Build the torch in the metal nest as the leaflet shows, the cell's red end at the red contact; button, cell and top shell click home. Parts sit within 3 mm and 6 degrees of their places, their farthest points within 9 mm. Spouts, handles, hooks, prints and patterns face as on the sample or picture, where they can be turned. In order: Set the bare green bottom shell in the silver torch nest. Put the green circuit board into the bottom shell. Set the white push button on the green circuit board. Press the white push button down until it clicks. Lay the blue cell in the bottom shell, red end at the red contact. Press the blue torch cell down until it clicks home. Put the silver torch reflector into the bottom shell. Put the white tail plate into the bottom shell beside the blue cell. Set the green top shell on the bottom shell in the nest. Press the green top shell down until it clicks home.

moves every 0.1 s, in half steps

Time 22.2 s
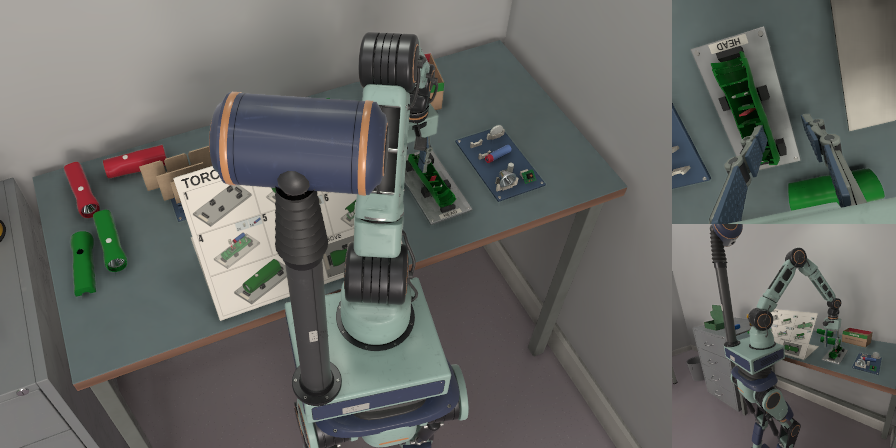C552 R539827543501600500407501463055e519696482

R496478499
R492492497
R491508495
R494514497
R496512499
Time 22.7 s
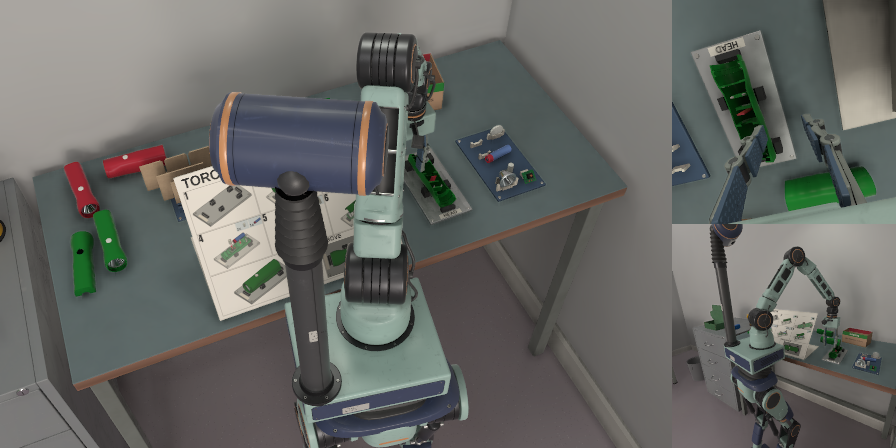C552 R538826542501600500407501463055e518695481

R498510500
R500508500
hold
R500502500
hold
hold
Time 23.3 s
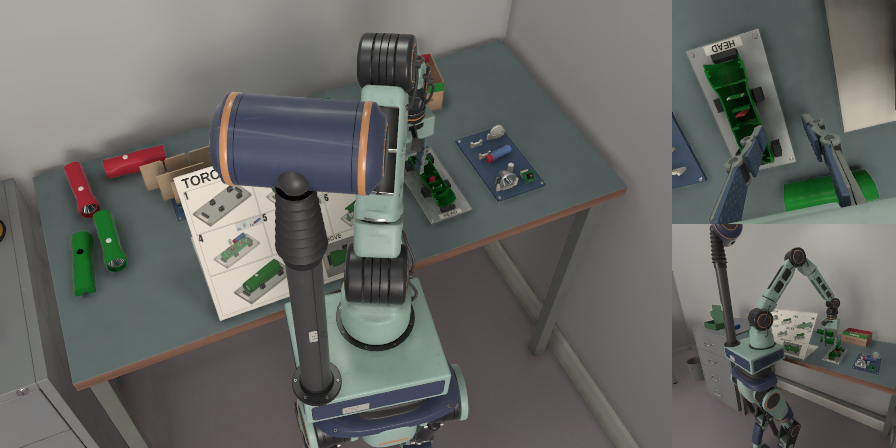C552 R537827542501600500407501463055e518696482

R500486500
R502470500
R508452499502500502500
R520442498504500501500
R553446491511500505500
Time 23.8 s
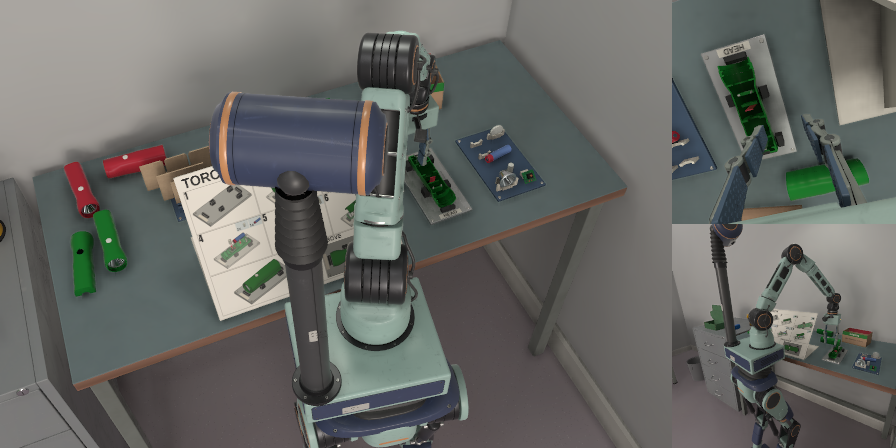C552 R539818542500600502407501463055e519692476

R587460485517500506500
R613476482523502509500
R625486480526502511500
R628494480525500509500
R632498479527500509500
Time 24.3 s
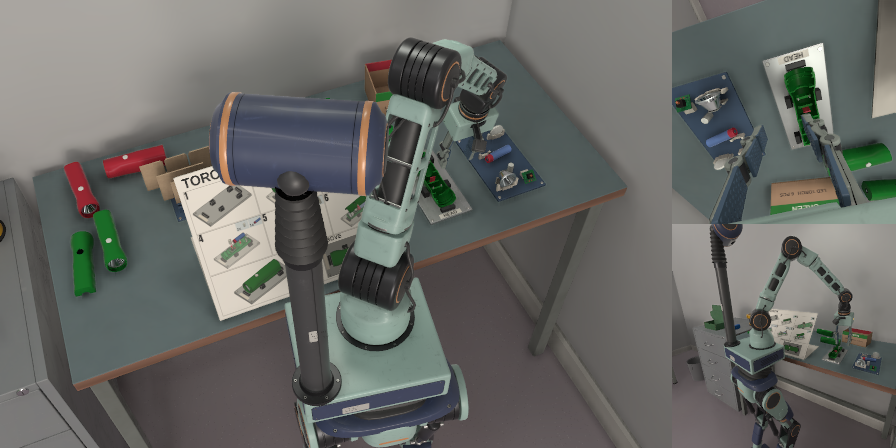C552 R568812537492597522407501463055e534689465

R630500480527500509500
R632500479527500509500
R628504480527500509500
R630510478527502509500
R612518480525502507500
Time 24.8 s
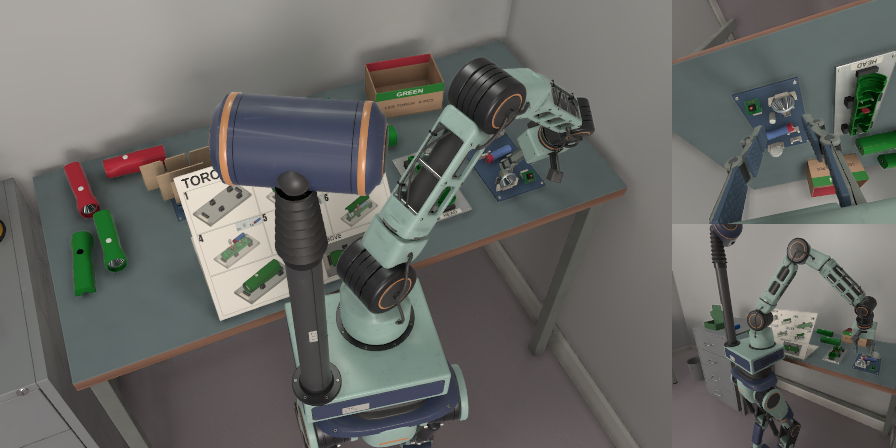C552 R599812532485589543407502464055e558697459

R589524485521502505500
R555526491512500502500
R524522497506500501500
R504512501
R502506500
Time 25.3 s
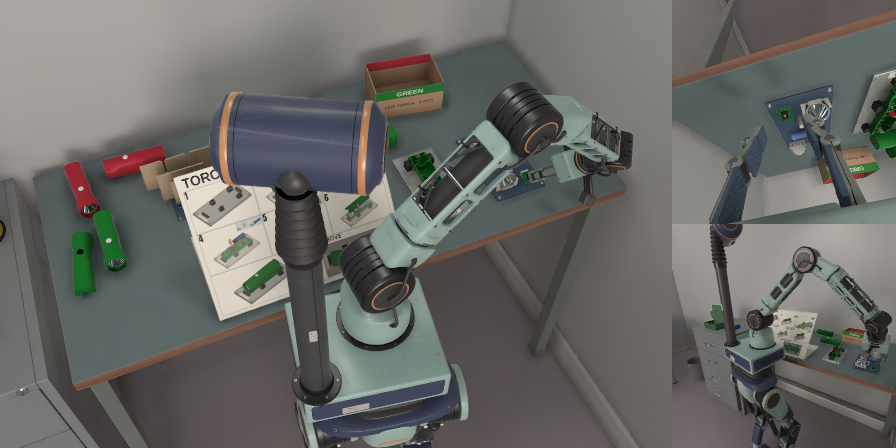C552 R616818529481582555407502465055e571705456

hold
hold
R497510508498498502471
R496526517497496504500
R490548532
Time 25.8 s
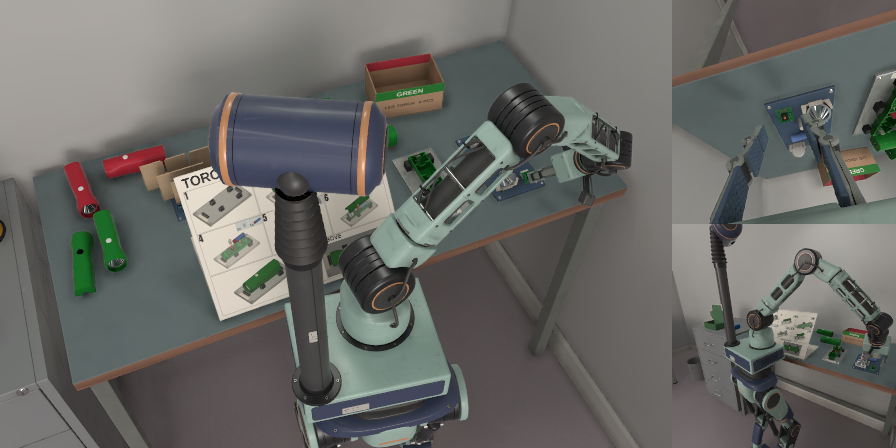C552 R616821531479582553407500463048e573708458

R485560538
R484552534500498500500
R491536523
R494520515
R495510509
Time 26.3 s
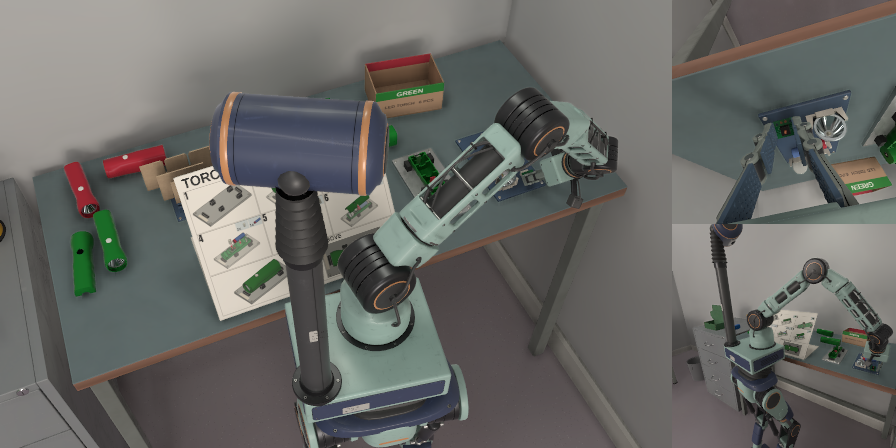C552 R613833538478582553407500462025e576715464

hold
R500502500
hold
hold
R500500500500500500475
hold
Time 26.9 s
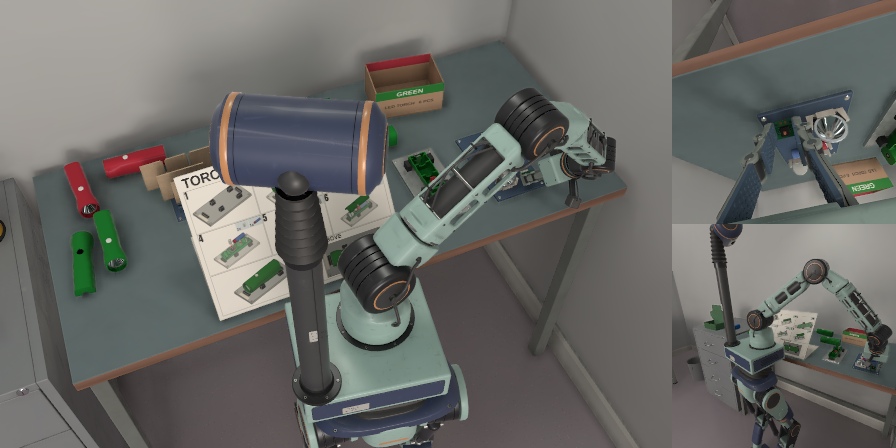C552 R613833538478582553407500462023e577715464

hold
hold
hold
hold
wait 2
R500490500
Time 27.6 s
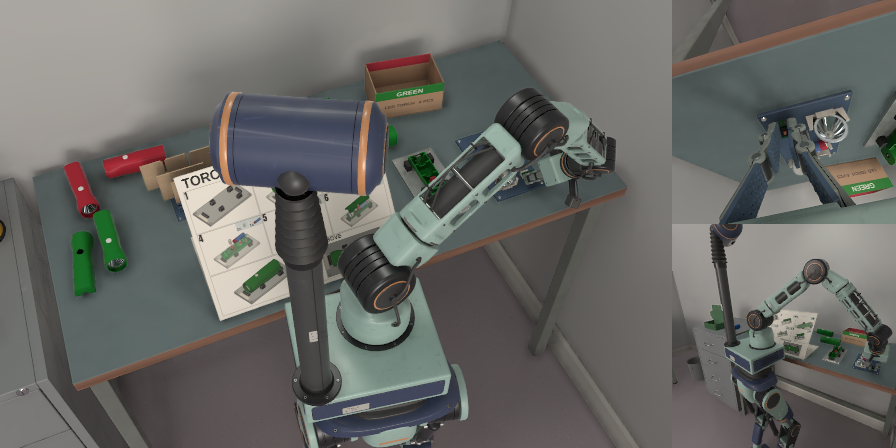C552 R613833538478582553407500462012e577715464

R500476500
R500450498
R498430498
R490426499496500499500
R471440498492500497500
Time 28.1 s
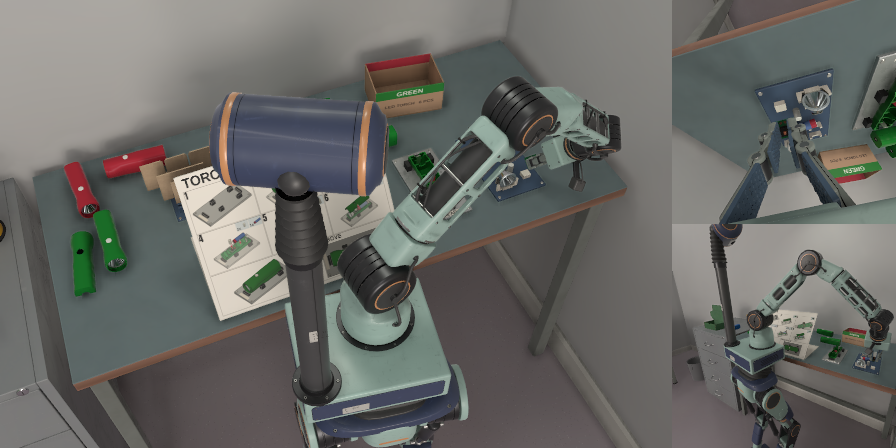C552 R611818538480583551407500463012e570707462

R437458496483500494500
R404470492474500489500
R380482491466500486500
R372492490462500487500
R370502490462498485500
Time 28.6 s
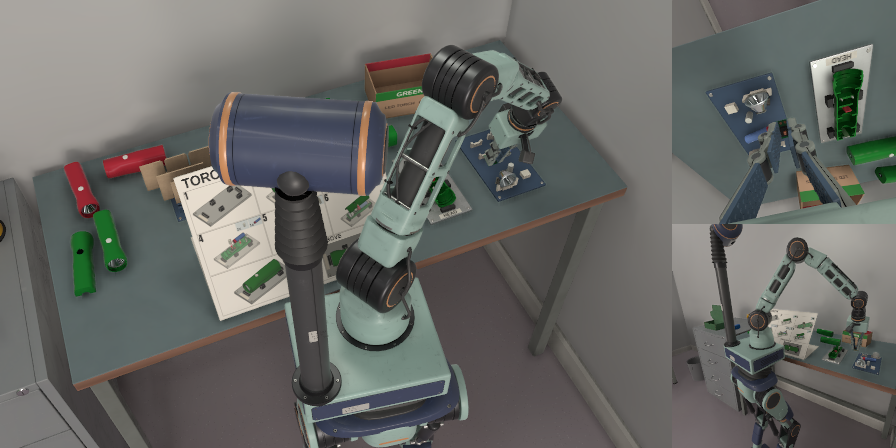C552 R583812536489595528407500463012e546693465

R370508488462498485500
R373516488464500486500
R390526490468500488500
R425538493477500493500
R455544496485500496500
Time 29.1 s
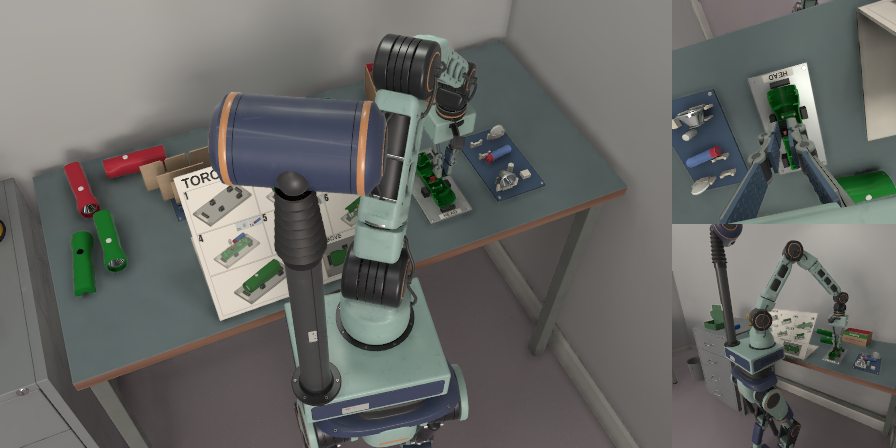C552 R557817534500600502407501462012e526691472

R482536498
R494522501
R500510500
hold
hold
hold
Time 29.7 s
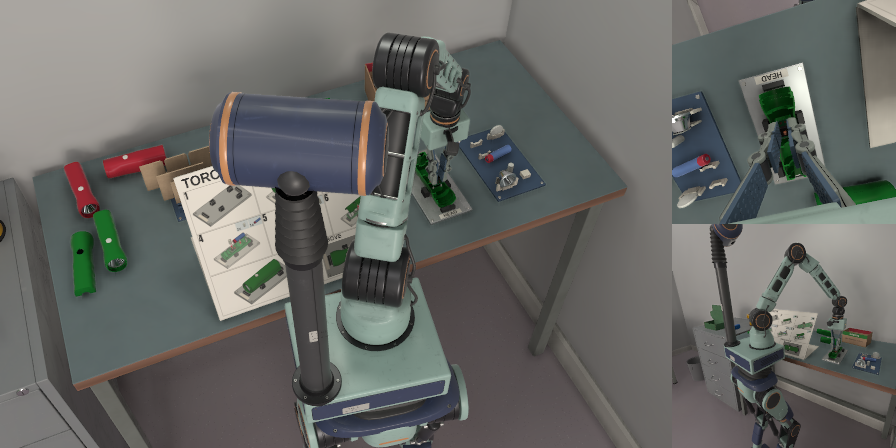C552 R554823534500600500407500462012e525693476

R500508502
R502518502
R502520502
R500514500
R500510500
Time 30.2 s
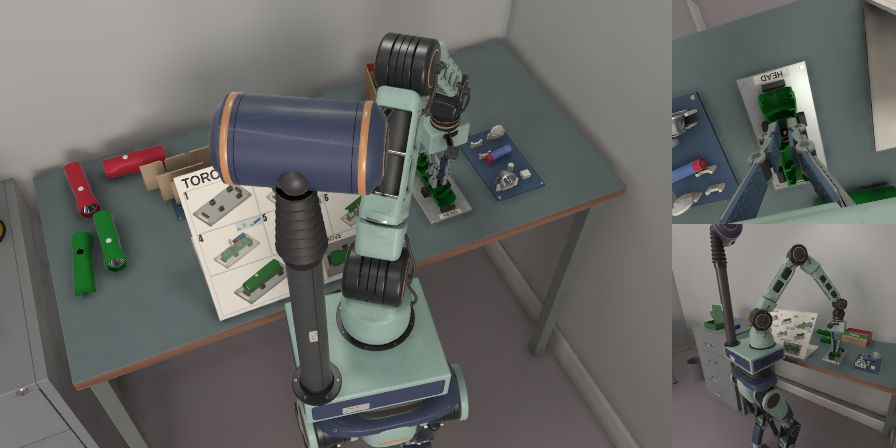C552 R555826534500600500407500462012e526695478

R500508500
R500506500
hold
hold
hold
R500500500500500500510
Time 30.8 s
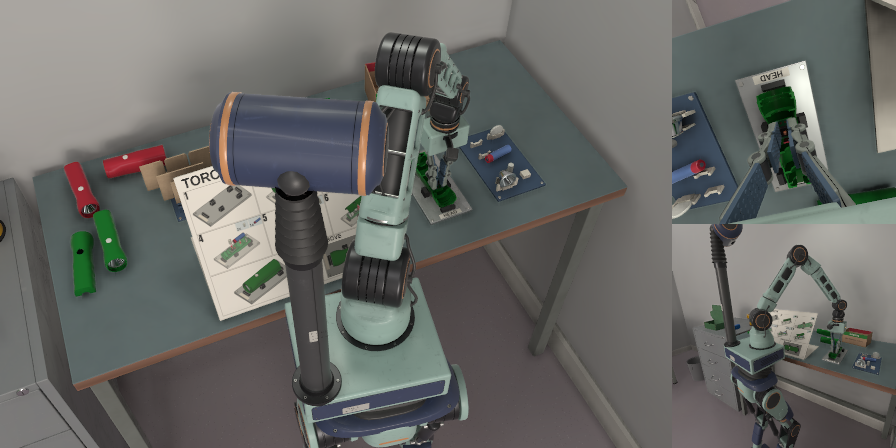C552 R555827534500600500407500462012e527695479

R500500500500500500508
hold
hold
hold
hold
R500488500500500500505
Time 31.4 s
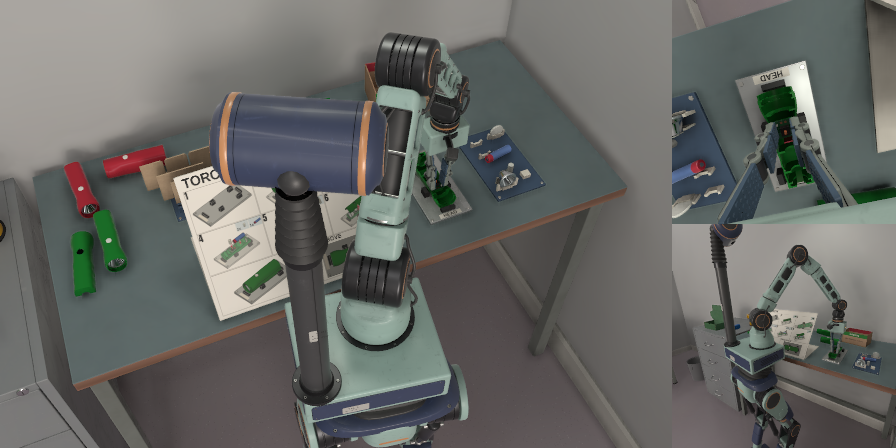C552 R555827534500600500407500462020e527695479

R500474500
R504456501
R515446504
R544454515
R576468527
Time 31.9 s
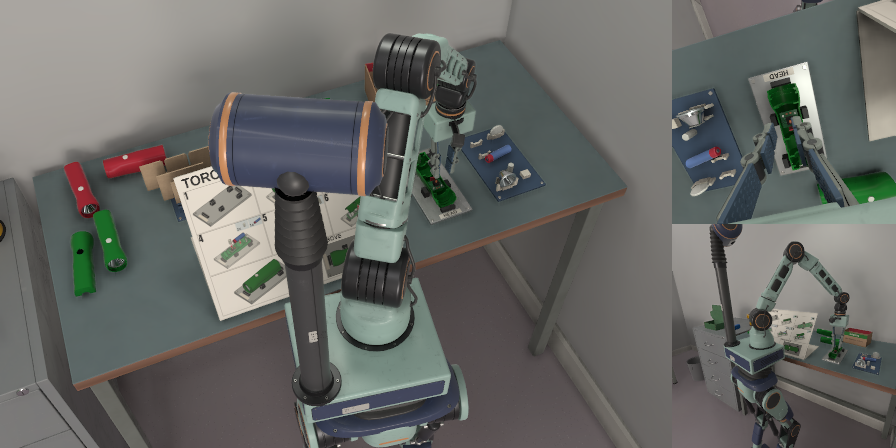C552 R557818535500600500407500462025e526692474

R601482536
R614490538
R616500540
R616506540502502500500
R603514535
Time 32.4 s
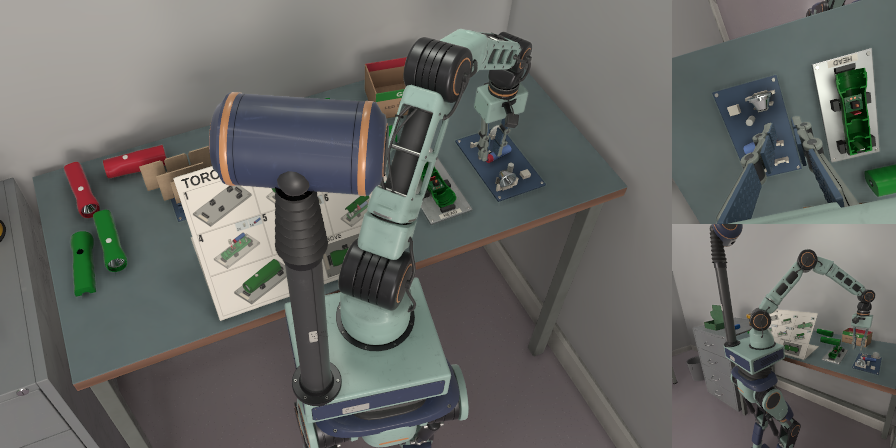C552 R588814545500600499407499463025e541703484

R584520528
R549522518
R523520509
R506512503
hold
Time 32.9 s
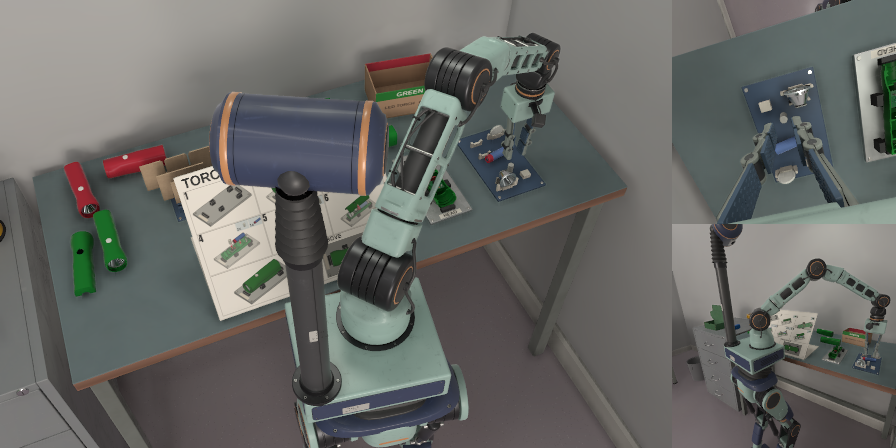C552 R601819549500600500407500463025e549712489

hold
hold
R500510500
R500522500
R500538500
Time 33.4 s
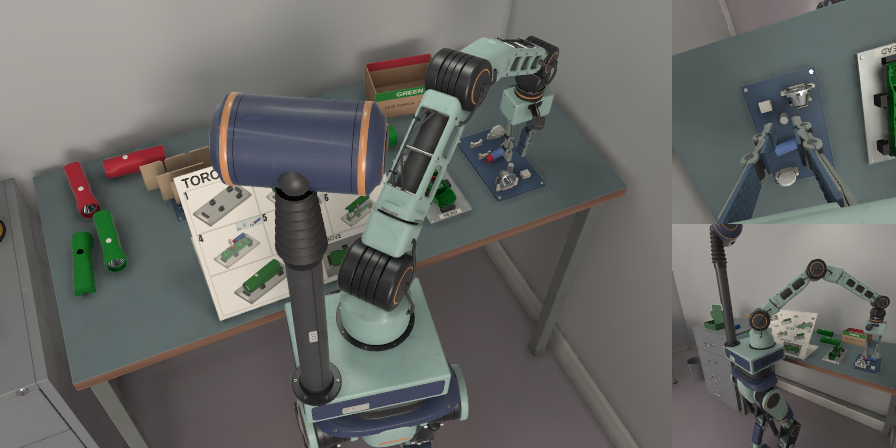C552 R601821549500600500407500463025e550713489

R500546502
R500540500
R500524500
R500512500
R500508500
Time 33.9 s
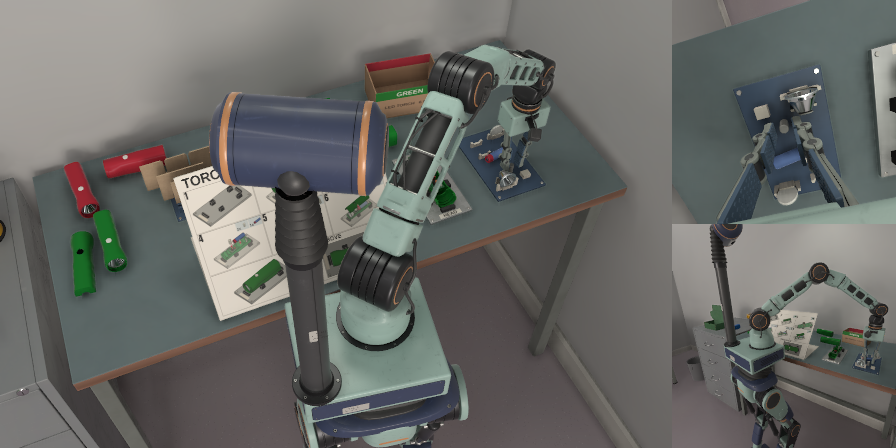C552 R601830549500600500407500463025e551716492

hold
hold
hold
R500500500500500500475
hold
hold
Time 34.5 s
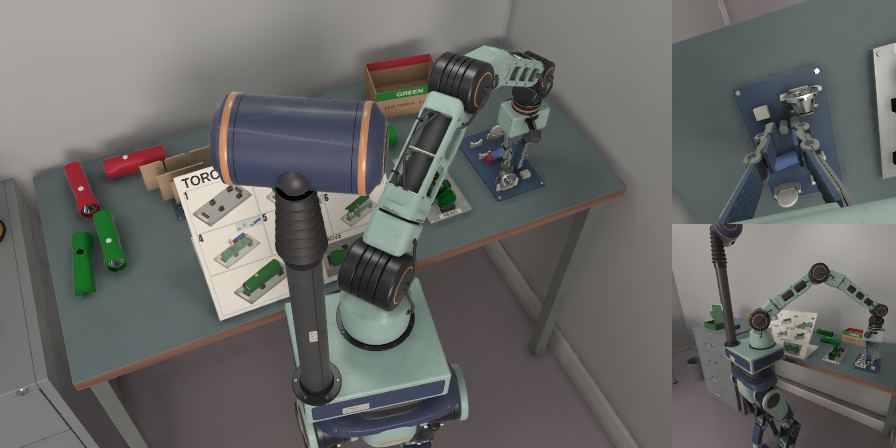C552 R601830549500600500407500463015e551716492

hold
hold
hold
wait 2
R500490500
R500476500
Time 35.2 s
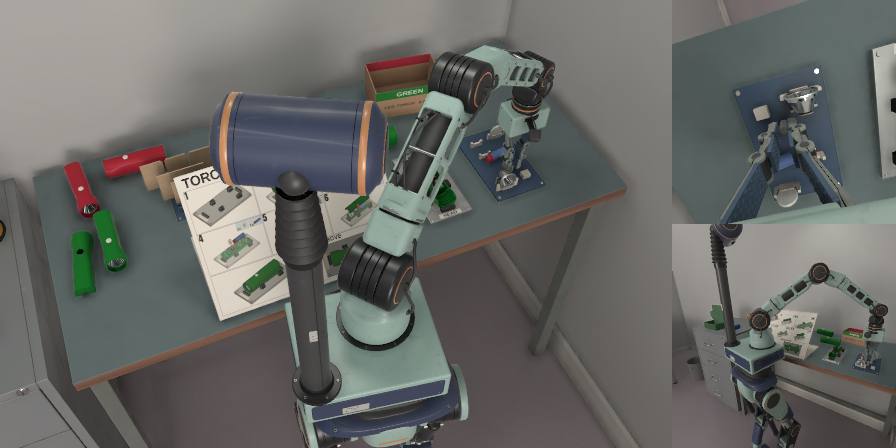C552 R601830549500600500407500463012e551716492

R500450500
R498430500
R490430497
R475440491e470466484
R441458479
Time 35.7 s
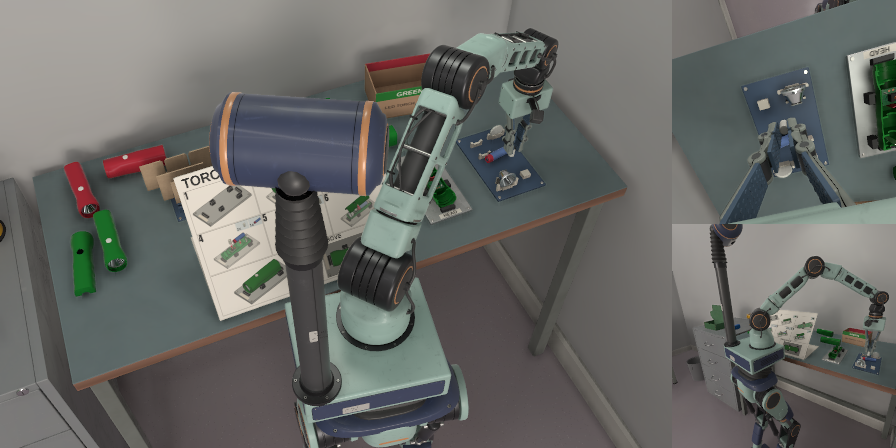C552 R600815549500600500407500463012e546708487

R406470472
R383484464
R376496461
R376506459
R382512462
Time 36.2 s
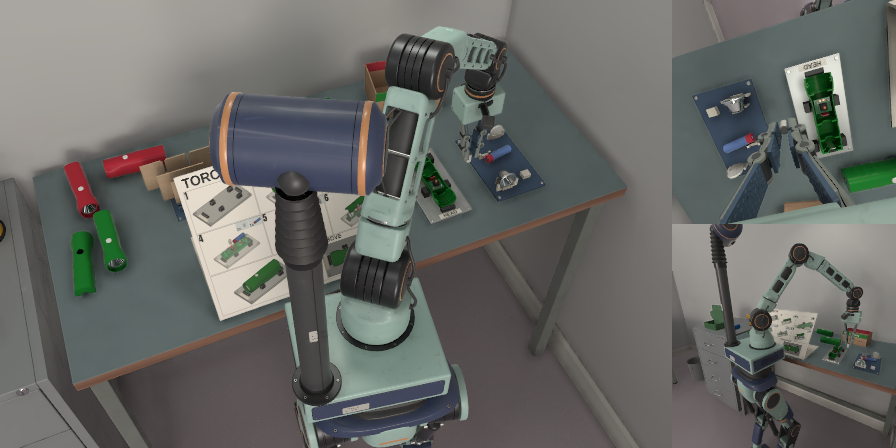C552 R572810541501600501407501463012e530694476

R408524471
R439534479
R470530490
R490520497
R498510500
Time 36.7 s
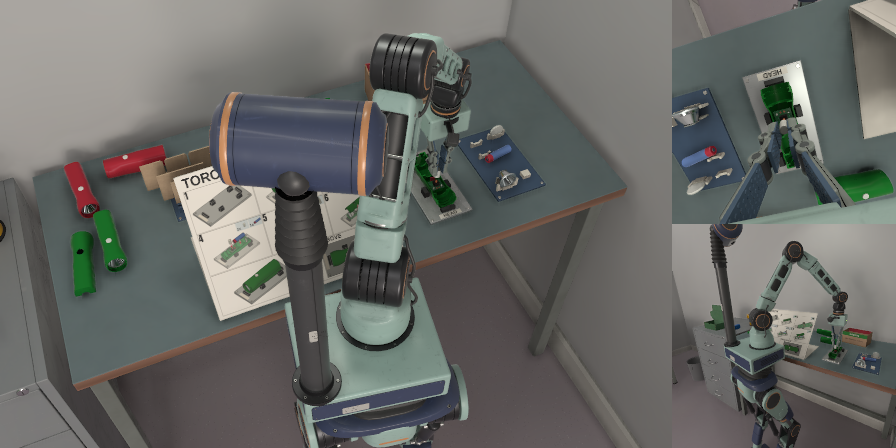C552 R554817535500600500407500463012e524691474

hold
hold
hold
R502512502
R502524502
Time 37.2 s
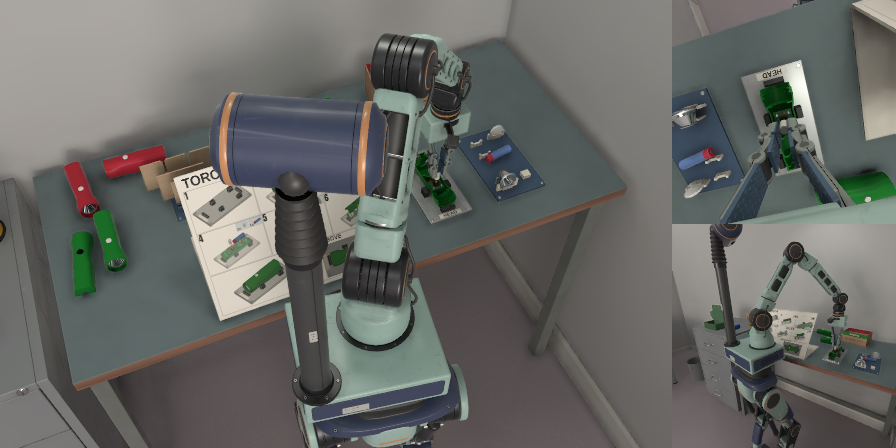C552 R554819535500600500407500463012e525692474

R500524500
R500514500
R500506500
hold
hold
R500502500500500500510
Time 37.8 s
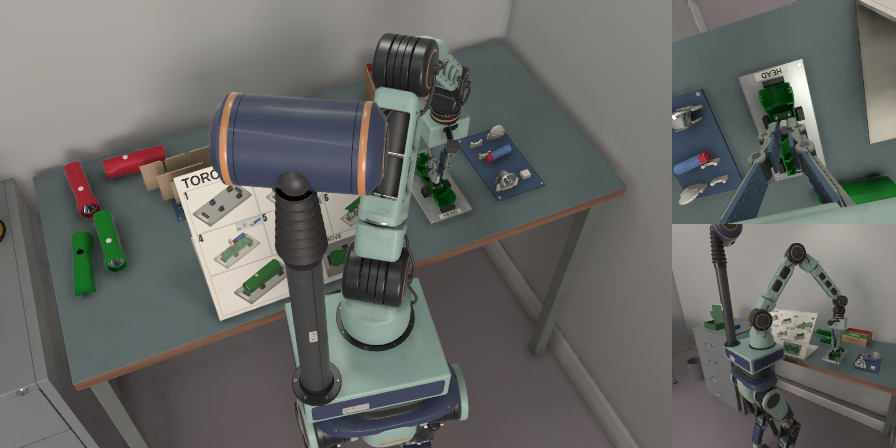C552 R554822535500600500407500463012e525693476

R500502500500500500508
hold
hold
R500494500
R500482500
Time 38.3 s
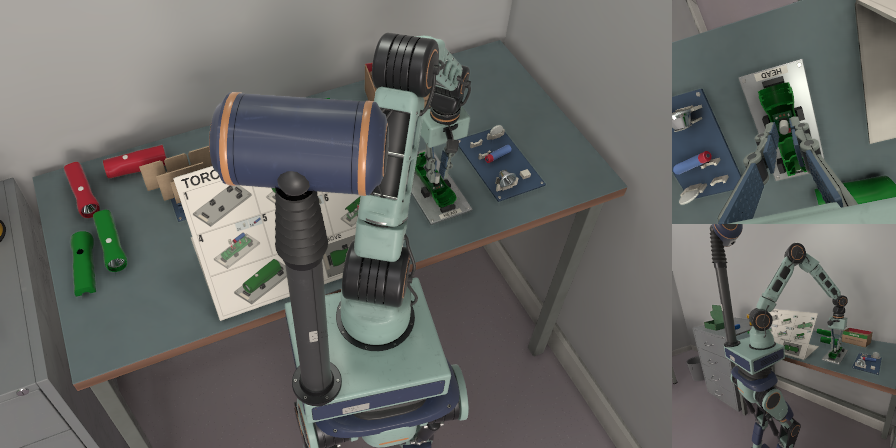C552 R554821535500600500407500463020e525693476

R500480500
hold
R500498500
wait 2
R500500500500500500486
hold
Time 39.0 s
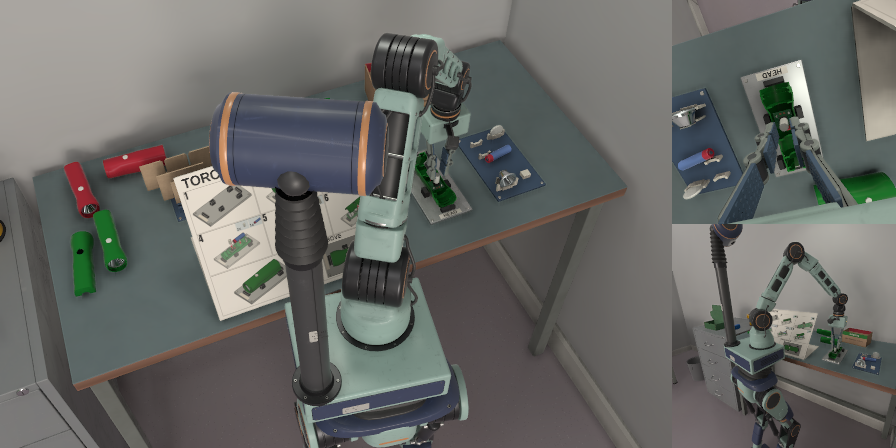C552 R554819535500600500407500463020e525692475

hold
hold
hold
hold
R500502502
hold
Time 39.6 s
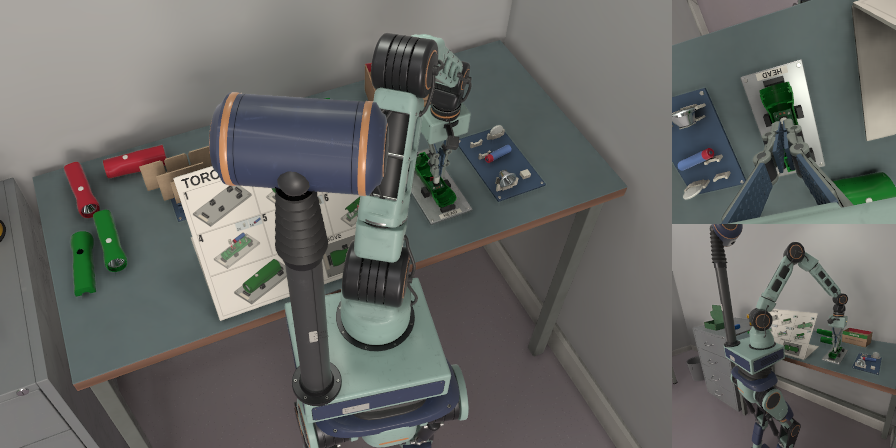C552 R554820535500600500407500463003e525692475

R500506500
R500510500
R500514500
R500516500
R500522500
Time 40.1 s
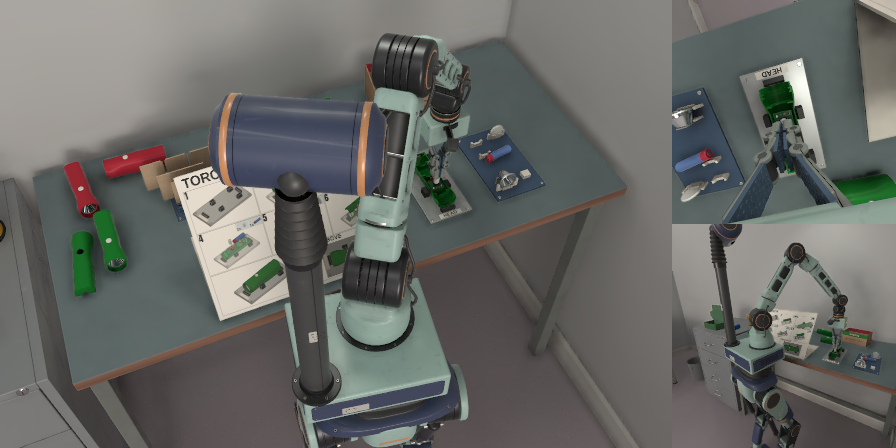C552 R554821535500600501407500463000e525693476

R500526500
R500530500
hold
hold
R500518498498500500506
R500506498
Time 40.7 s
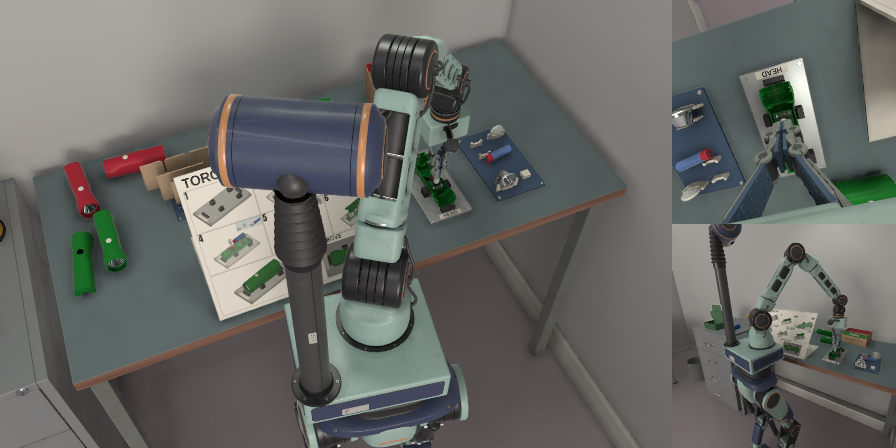C552 R554821535500600501407501463003e525693476

R500496498
R500490498500500500495
R500490500500500500496
R500494500
hold
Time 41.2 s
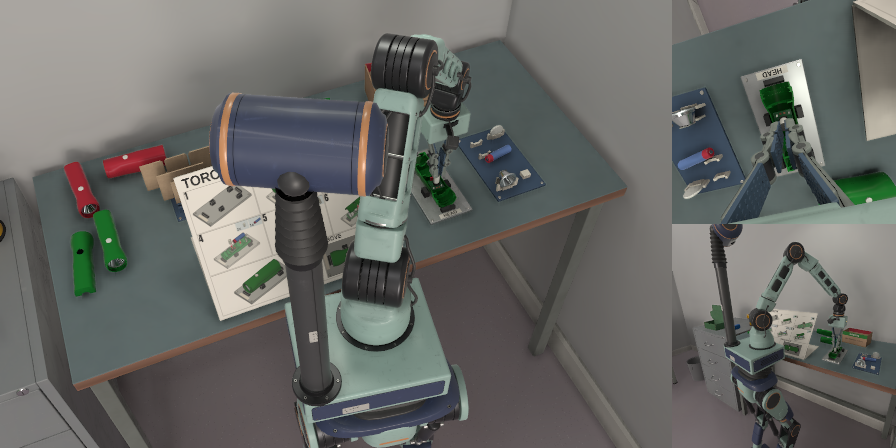C552 R554819535500600500407500463006e525692475

hold
hold
hold
R504492503500504500524
R511482507500510500500
R527478519500526500500
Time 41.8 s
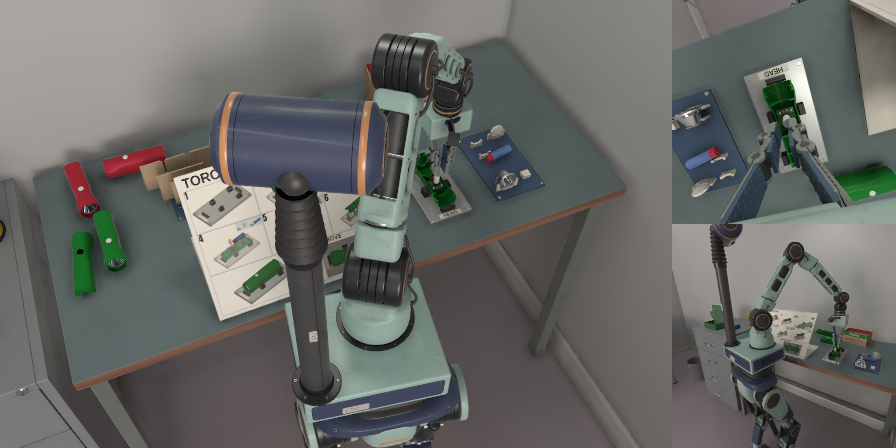C552 R556817536500600500405500468019e525692474

R544480531500542500500
R566486544500562502500
R581490554500576502500
R594496561500586500500
R597502564500590500500
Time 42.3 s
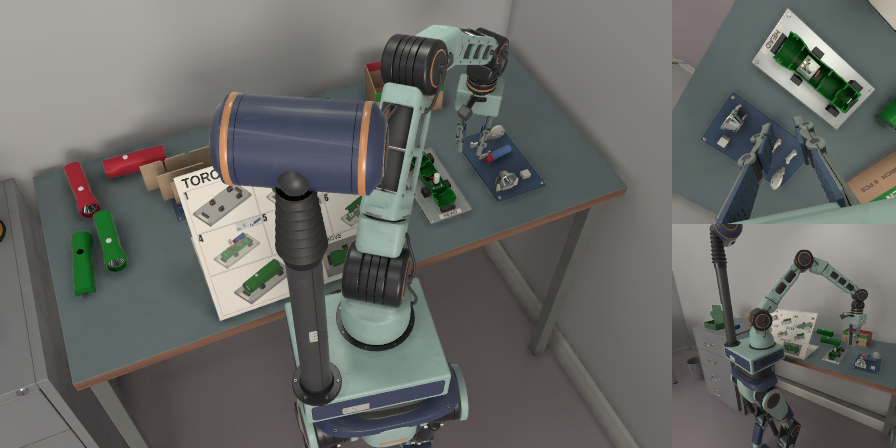C552 R574813548500600500403500526030e530701485

R590506561500586500500
R586510556500580500500
R572516547502568498500
R553520536502550498500
R531520522502530498500
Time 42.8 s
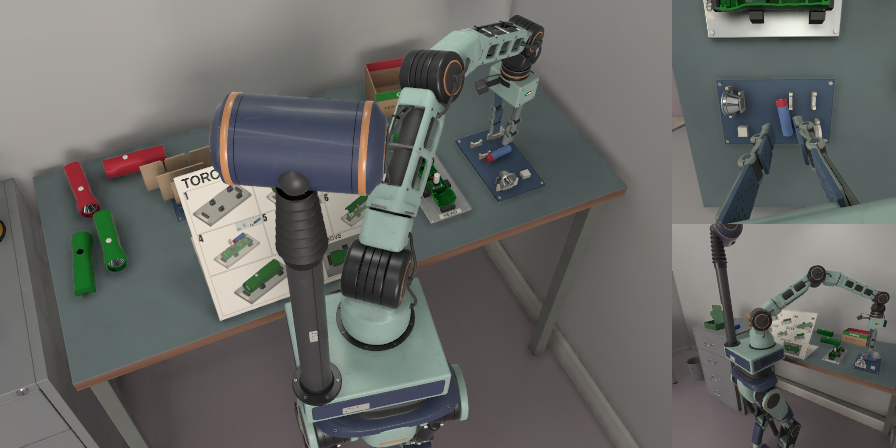C552 R595817562500600499443500582030e539719499

R515518510502514500500
R506510503502506500500
hold
hold
hold
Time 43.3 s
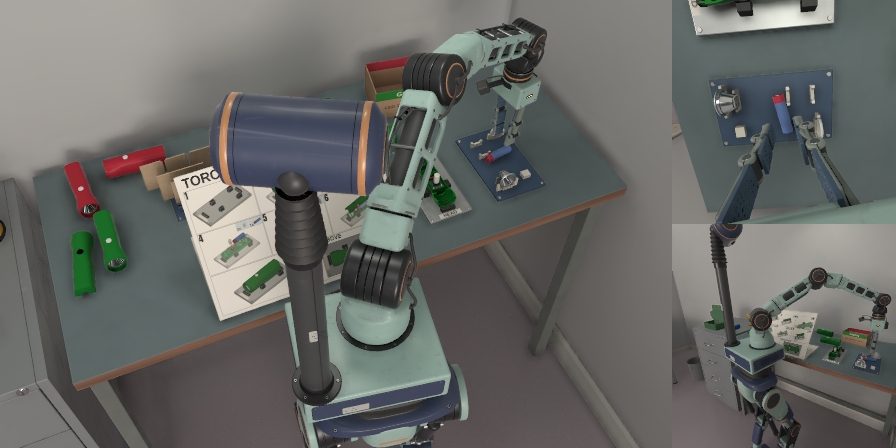C552 R597819563500600500446500584030e541722501

R500512500
R502526500
R502546500
R500556502
R498550500
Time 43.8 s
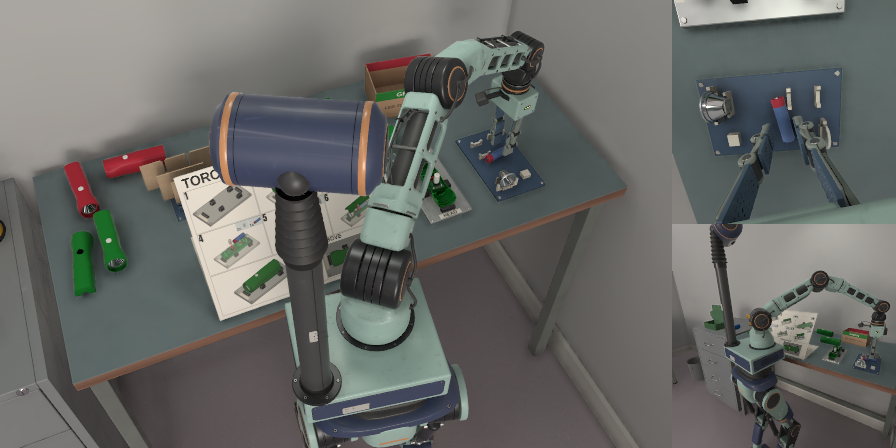C552 R597829563500600500446500584030e542725502

R498530500
R500516500
R500510500
R500506500
hold
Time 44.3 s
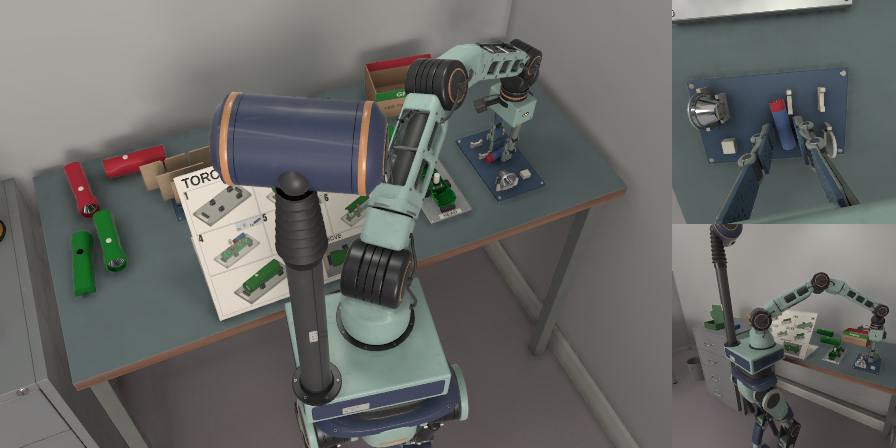C552 R597833563500600500446500584030e542727503

hold
R500500502500500500470
hold
R500500500
hold
hold
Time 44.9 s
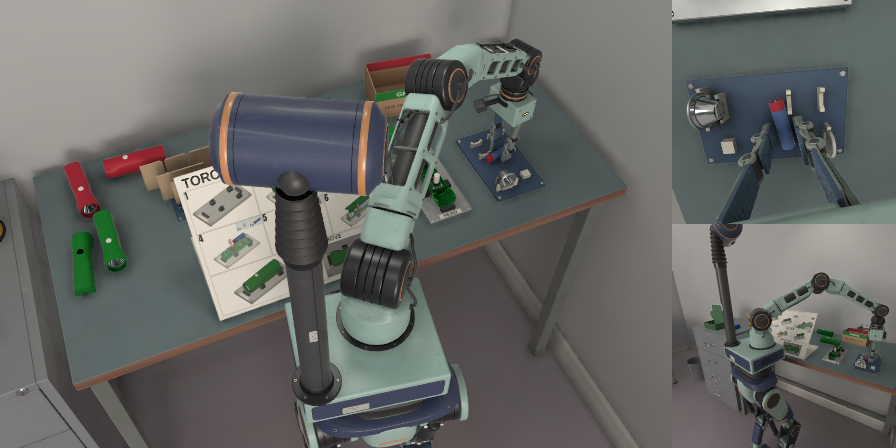C552 R597833563500600500446500584026e542727503

hold
hold
hold
hold
hold
R500488500
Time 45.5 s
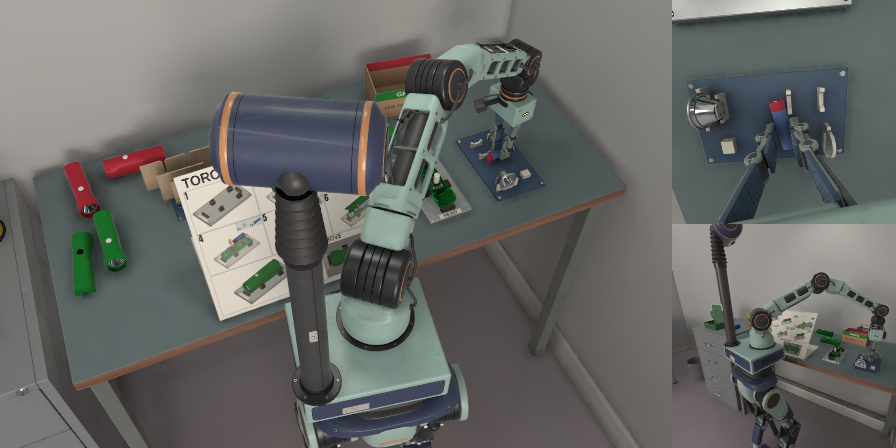C552 R597833563500600500446500584018e542727503

R500474500
R500450500
R500432500
R494432497500494500500
R483444494498486500500
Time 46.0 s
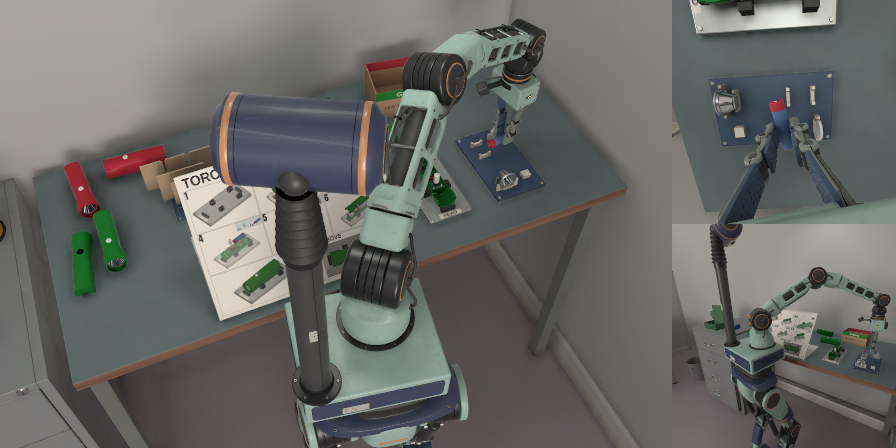C552 R596818563500600501444500583018e541721500

R458460487498466500500
R433470480500444500500
R408482473500424498500e447436464
R393488469500412498500e447438460
R383498466498404500500
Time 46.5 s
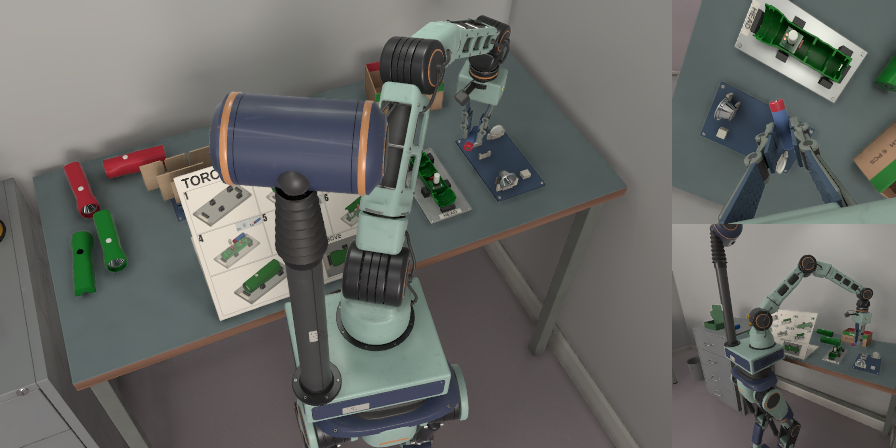C552 R574812557501600501406501533018e530706491

R385502466498404500500
R395508469498412500500
R410516473498426500500
R435526480498446502500
R460532489498466502500
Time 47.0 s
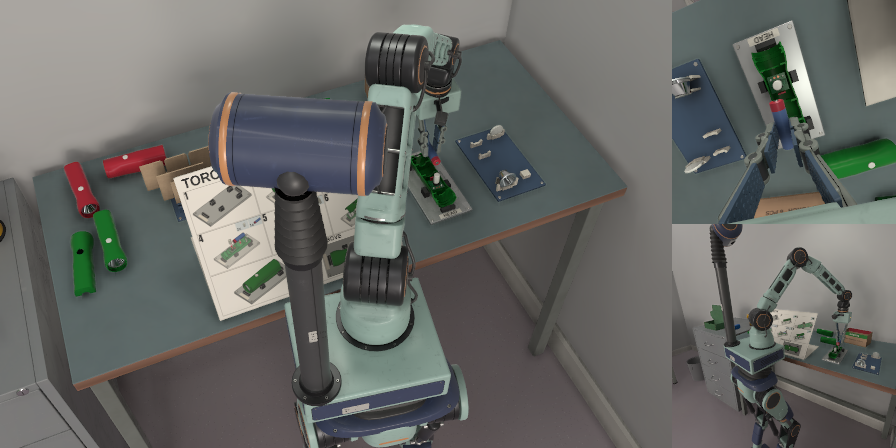C552 R550817549501600500406501466018e522697482

R481530494500482502500
R494520499
R500508500
hold
hold
R500500500
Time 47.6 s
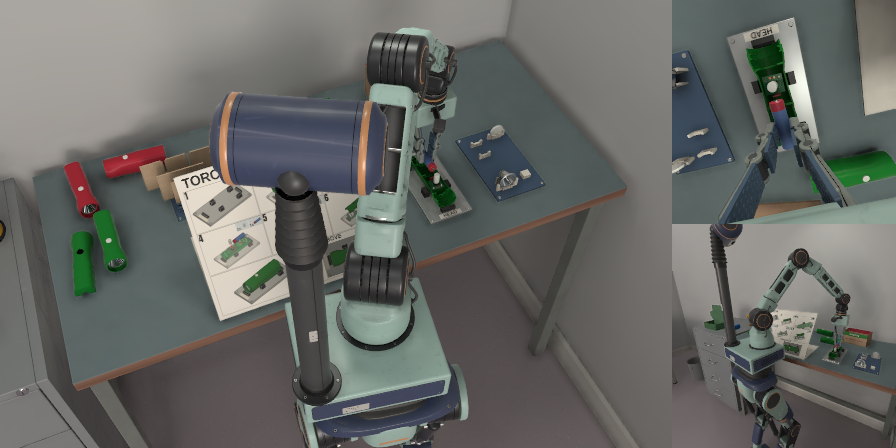C552 R549821549500600500408500462018e523698483

R500502500
R500510500
R500520500
R500520500
R500516500
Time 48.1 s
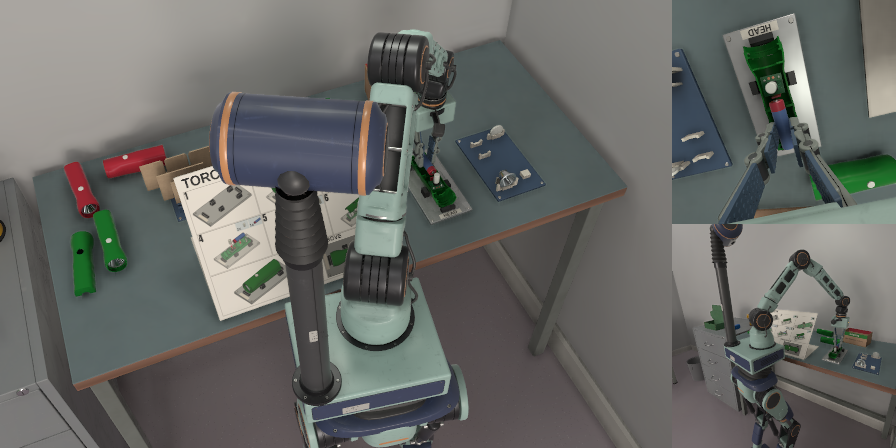C552 R549824549500600500408500462018e523699485

R500512500
R500510500
R500510500
R500508498
hold
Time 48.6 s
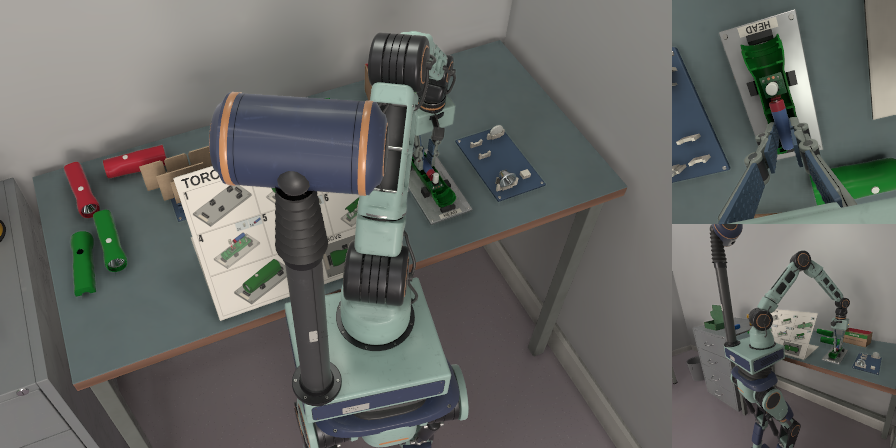C552 R549827549500600500408500462018e524700486

R500502500
hold
hold
R500502500500500500510
R500502500500500500508
hold
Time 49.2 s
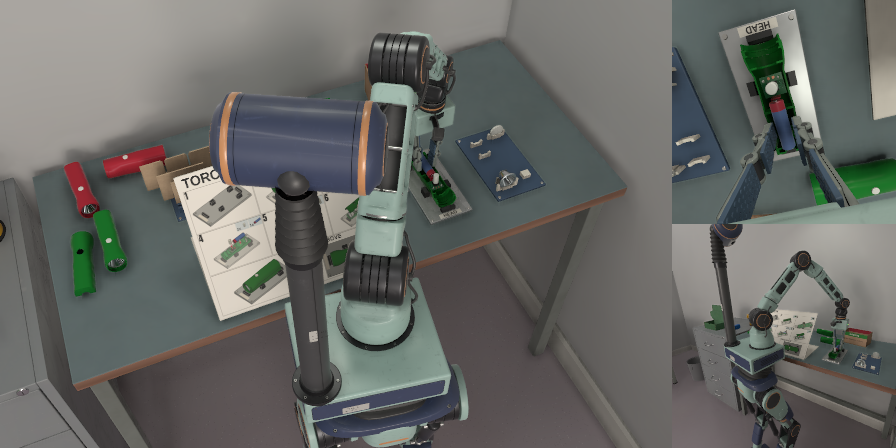C552 R549827549500600500408500462027e524700486

hold
R500496500
R500488500
R500482500
R500480500
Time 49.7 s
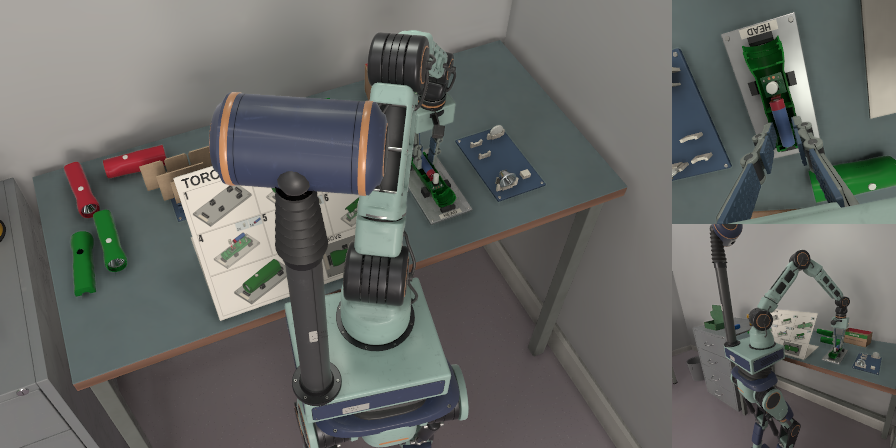C552 R549824549500600500408500462027e523699485

R500484500
hold
hold
hold
R500500500500500500480
hold
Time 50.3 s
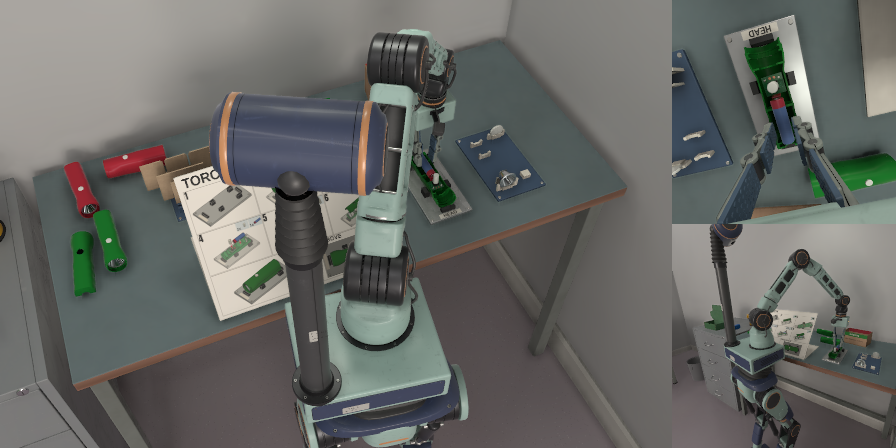C552 R549823549500600500408500462024e523699484

hold
hold
hold
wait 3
R502502498
R503502494
